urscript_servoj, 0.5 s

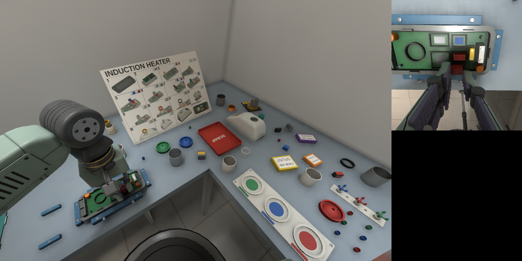R joints -96 102 64 139 62 97 117, 483 107 59, 0 0 -100, 26 -96 0, 17. Torso joints 583. Base. Camera 234 -27 467, 69 -24 -68, -32 -95 0
servoj([-1.6712, 1.7864, 1.1108, 2.4245, 1.0782, 1.6978, 2.0384])
rq_move(218)
set_torso([0.583])
set_base([0.000, 0.000, 0.0000])

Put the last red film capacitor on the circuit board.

servoj([-1.6584, 1.7849, 1.1269, 2.4296, 1.0904, 1.6872, 2.0260])
rq_move(226)
set_base([0.000, 0.000, -0.0002])
